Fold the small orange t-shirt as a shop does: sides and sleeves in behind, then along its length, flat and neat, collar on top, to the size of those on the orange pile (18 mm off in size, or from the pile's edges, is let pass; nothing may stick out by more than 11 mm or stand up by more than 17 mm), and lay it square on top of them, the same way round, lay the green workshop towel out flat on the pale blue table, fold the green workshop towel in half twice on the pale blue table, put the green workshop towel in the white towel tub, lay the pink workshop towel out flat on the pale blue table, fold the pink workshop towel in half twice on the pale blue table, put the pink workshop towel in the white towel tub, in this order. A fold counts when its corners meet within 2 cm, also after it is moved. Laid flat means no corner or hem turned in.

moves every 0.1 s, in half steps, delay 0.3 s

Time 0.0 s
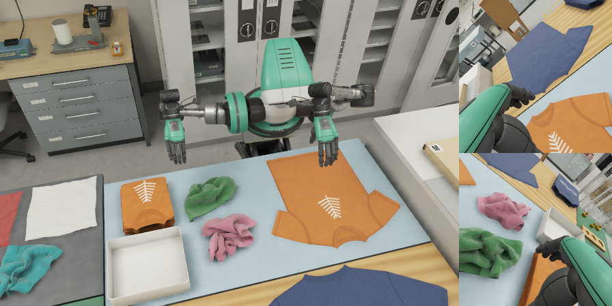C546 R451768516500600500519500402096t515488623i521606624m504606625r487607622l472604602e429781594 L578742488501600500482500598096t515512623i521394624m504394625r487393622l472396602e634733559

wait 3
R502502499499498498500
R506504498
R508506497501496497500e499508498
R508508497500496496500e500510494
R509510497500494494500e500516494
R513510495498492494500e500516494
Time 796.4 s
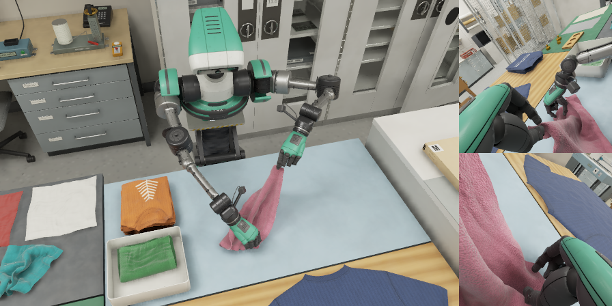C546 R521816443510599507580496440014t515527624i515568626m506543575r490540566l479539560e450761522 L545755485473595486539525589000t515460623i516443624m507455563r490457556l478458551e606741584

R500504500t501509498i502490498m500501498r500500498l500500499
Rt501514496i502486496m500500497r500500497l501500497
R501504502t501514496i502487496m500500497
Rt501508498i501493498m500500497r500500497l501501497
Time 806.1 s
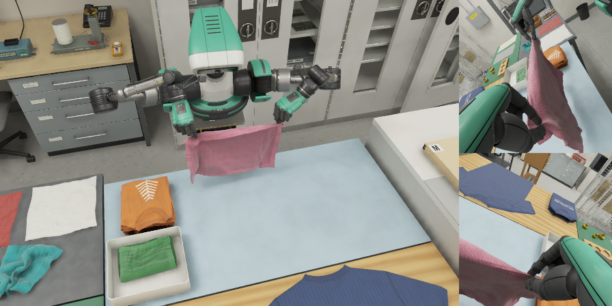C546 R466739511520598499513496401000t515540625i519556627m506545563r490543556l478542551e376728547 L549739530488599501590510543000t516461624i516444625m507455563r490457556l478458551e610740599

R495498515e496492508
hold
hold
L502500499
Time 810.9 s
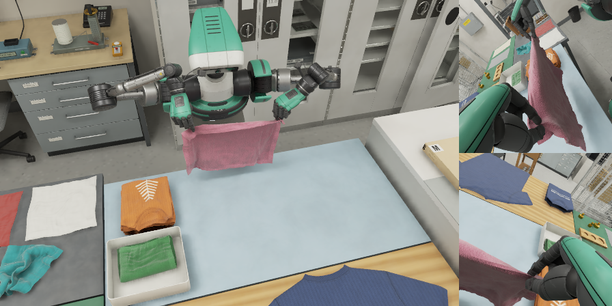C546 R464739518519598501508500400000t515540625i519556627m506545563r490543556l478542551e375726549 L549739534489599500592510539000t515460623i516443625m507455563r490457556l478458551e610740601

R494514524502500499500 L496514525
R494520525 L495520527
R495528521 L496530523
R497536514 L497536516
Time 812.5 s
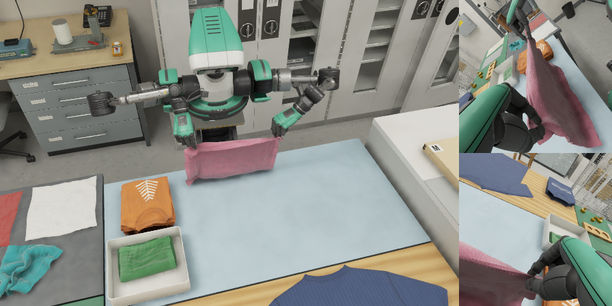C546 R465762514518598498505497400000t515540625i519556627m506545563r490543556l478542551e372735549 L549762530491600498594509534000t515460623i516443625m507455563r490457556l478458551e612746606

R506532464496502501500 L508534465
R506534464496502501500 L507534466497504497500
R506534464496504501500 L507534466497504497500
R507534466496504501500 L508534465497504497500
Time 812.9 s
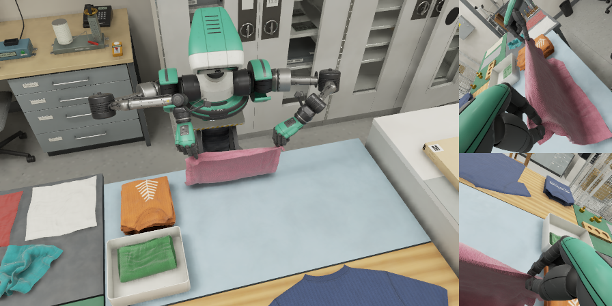C546 R467769507517598496503495400000t515540625i519556627m506545563r490543556l478542551e373736547 L551768523492600495595509531000t515460623i516443625m507455563r490457556l478458551e611746603

R507532466496504501500 L509534467497502497500
R507534466496502501500 L509534467495504498500
R506534464496502501500 L508534465495504498500
R506534464496502501500 L508534465495504498500
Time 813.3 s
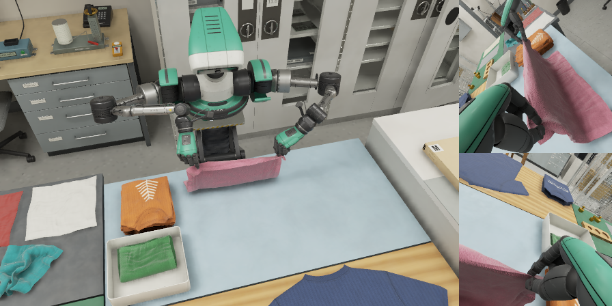C546 R468775501516598494501493400000t515540625i519556627m506545563r490543556l478542551e375738544 L552775516493600494596508528000t515460623i516443625m507455563r490457556l478458551e611747598

R506534464496504501500 L507534466
R507534466494504502500 L509534467497502497500
R505536466 L509534467497504497500
R505534466496502501500 L509534467495504498500e494502477
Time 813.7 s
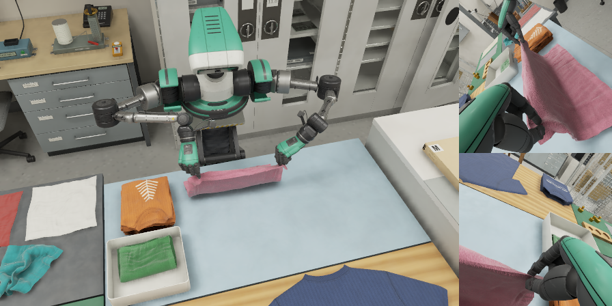C546 R469782494515598491499491400000t515540625i519556627m506545563r490543556l478542551e378740541 L553782509494599491596508525000t516460623i516443625m507455563r490457556l478458551e610749594

R507536466496504501500 L507534466495504498500
R506534464496504501500e517508483 L508534465495504498500
R507536466496504501500e516504486 L507536468
R504534464496502501500 L509536467497504499500
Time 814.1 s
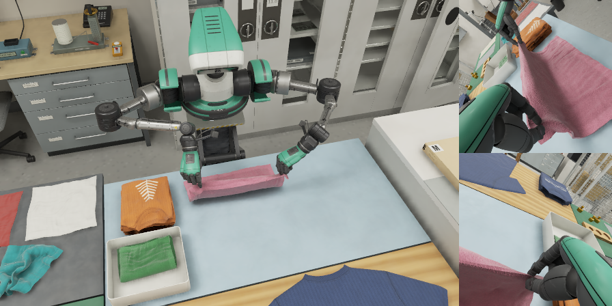C546 R471788487514598489497489401000t515540625i519556627m506545563r490543556l478542551e381743537 L554788503495599489597508522000t516460623i516443625m507455563r490457556l478458551e608750589

R505532466496502501500 L509530467495504498500
R505536466497504503500 L507536468497504497500
R506536464497504503500 L508534465497502497500
R506534464496504501500 L508534465497504497500
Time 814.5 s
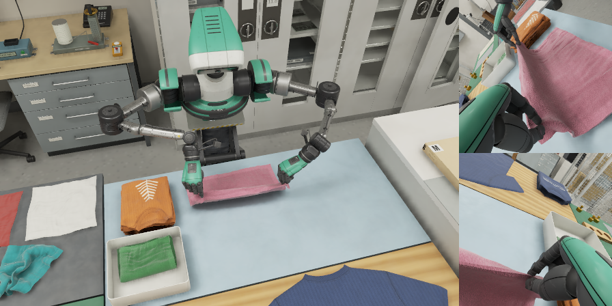C546 R472795481513598486495487401000t515540625i519556627m506545563r490543556l478542551e384744535 L556795496495599487598507519000t516460623i516443625m507455563r490457556l478458551e606751583

R506534464496502501500 L508532465495504498500
R505532462494504502500 L508530463495504498500
R506532459495504504500 L509530460495504498500
R506530459 L510530458495504498500
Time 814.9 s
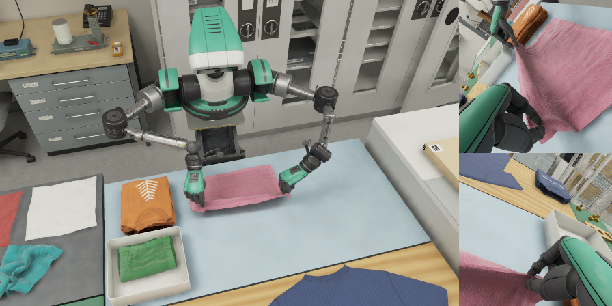C546 R473801474511598484493485401000t515540625i519556627m506545563r490543556l478542551e388747532 L557802489496599485598506516000t516459623i516443625m507455563r490457556l478458551e604754578

R507530461497504503500e526508484 L511530460495504498500
R506532464496504501500e524508485 L508530465495504498500
R504532471494504502500 L507530472495504498500e484508480
R502532478 L508530480
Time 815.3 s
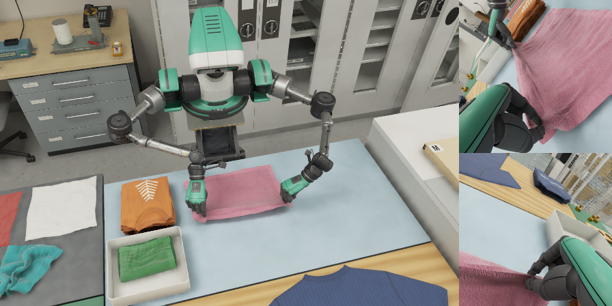C546 R475808466509598482490483402000t515540625i519556627m506545563r490543556l478542551e393750528 L558807481496598482599506513000t516459623i516443625m507455563r490457556l478458551e600757571

R501526485 L505524485
R499524492 L504522492499500498500
L501514497
hold
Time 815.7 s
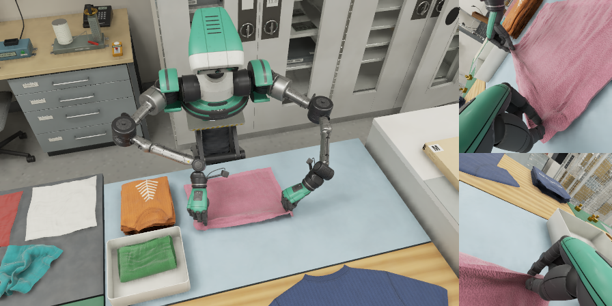C546 R476813461508598480489481403000t515540625i519556627m506545563r490543556l478542551e396752526 L559813477496598480599506511000t516459623i516443625m507455563r490457556l478458551e597759567

L503500501
R497502499
hold
R499504496503496501500 L502502499503500501500
R498506494509492501500 L502504499503504503500
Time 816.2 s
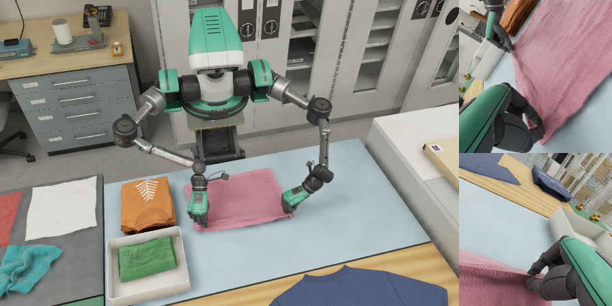C546 R476815461508598480489481403000t515540625i519556627m506545563r490543556l478542551e397752526 L559815476497598480599505510000t516459623i516443625m507455563r490457556l478458551e596759567

R497506492515488501500 L502506499506506504500
R497508492517486500500 L504506499506506504500
R497506492513488500500 L502506499505506502500
R499504496506492500500
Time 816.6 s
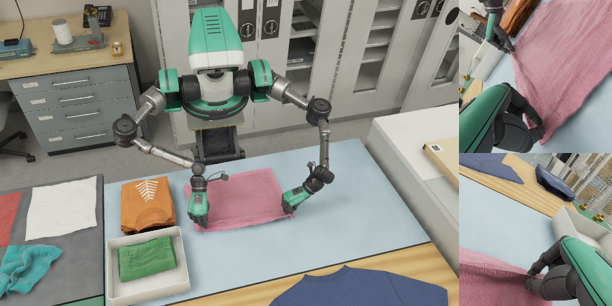C546 R476816461509599485493486401000t515540625i519556627m506545563r490543556l478542551e396752526 L559815476494598482599507508000t516459623i516443625m507455563r490457556l478458551e595760565

hold
hold
hold
R499502498t501518493i500482493m500500501r500499501 L503500501
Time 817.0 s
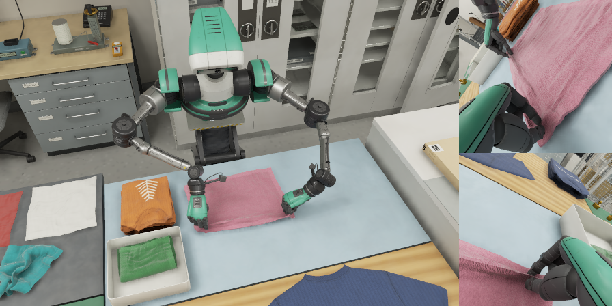C546 R476816460510599492499492400000t515540625i519555627m506545563r490543556l478542551e396752527 L559816476493598484600508506000t516459623i516443625m507455563r490457556l478458551e593761564

R499502496503500501500t501511496i500489496m500499505r500498503l500499501 L504500500
Rt501499498i499500498m500498508r500499505l501498506 L504502500501498497500t501492497i502510496m500500502r500501502l500500501
R497502497t502500499i500499499m500499509r500499506l500498505 L504502500t500501500i500502499m500501507r500501504l501502503
R499502496502500499500t502494499i499504499r500499504l500499503 L503500501501500497500t499509502i499494502r500504507l501502507
Rt502497500i499503500r500500502l500500502 L503498501t499511502i499493501m500501508r500502507
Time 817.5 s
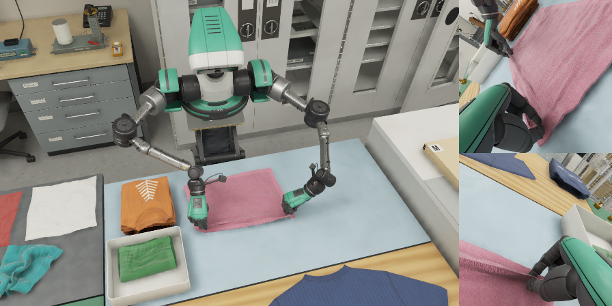C546 R476817460509599493499493400000t514539625i517556626m506544568r490542559l478540553e397752526 L560817476494599484600507506000t516457622i517446624m507455563r490457556l478458552e593761564

R501500497502500499500t502493499i499507499m500500501r500500502 L503500501499500498500t500512502i499494501r500501505
R501500497502500499500r500500502l501500502 L504500500499500498500t500509501r500500502l500500502
R500500496t500492500i499508500r500500502 L504500500501500497500t500509501i499496501m499500502r500500502
R500498494503500501500i499508500l500500502 L504500500501500497500t500508501
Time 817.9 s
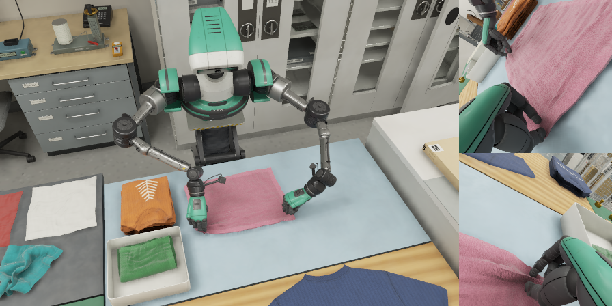C546 R476817459510599494499494400003t516534624i516559625m506543574r490541563l478539557e397752526 L560817476495599485600506506003t515466624i516440625m507457573r490460564l479461558e593760564

R502498493t499497501i499507500r500499501 L504500500t501509500i500496500
R502498493502500499500i499505500l500500501 L506500500499500498500i500496499
R501500497t500505499i501498500
Rt501511497i502490498m500500497r500500498l501500498 Li499498500
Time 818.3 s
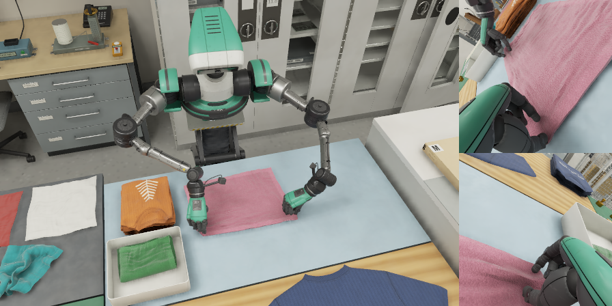C546 R476817458509599495499496400015t516526624i515569625m507543574r490541565l478539559e398752526 L561816477496599485600505506012t515474624i515437626m506457575r490460566l479461560e594760564

Rt501516496i502484497r500500497 Lt500496500i500504500m500500499r500500499
Rm500500497r500500497l501500497 Lt500489498i501510498m500500497r500500497l500500498
Rm500500497r500500497 Lt501483496i502515495
Rt500503499m500500497r500500497l501500497 Lt501486497m500500497r500500497l501500497
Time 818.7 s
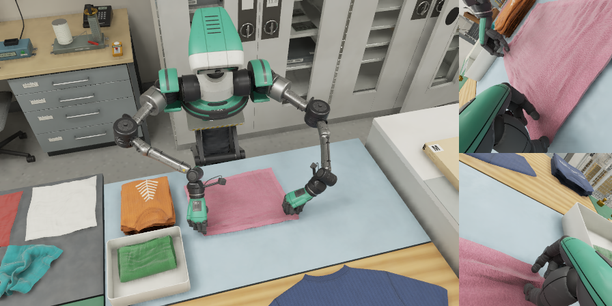C546 R476817458510599496499496400000t516536622i516560623m507543572r490540564l479539558e398752526 L562817476497599485600504506015t515476624i515435625m506457574r490460566l479461560e594760564

Rt500501500i500500501m500500497r500500497 Lt500495500i500503500m500500497r500500497
Rt500499501i500501501m500500497r500500497l500500498 Lt499503501i499496502m500500497r500500497l501499498
Rt499498501i499502501m500500497r500501498l500501498 Lt499504501i499496502m500500497r500500497l500500498
Rt499498501i499502501m500501499l500501499 Lt500503502m500500497l500500498
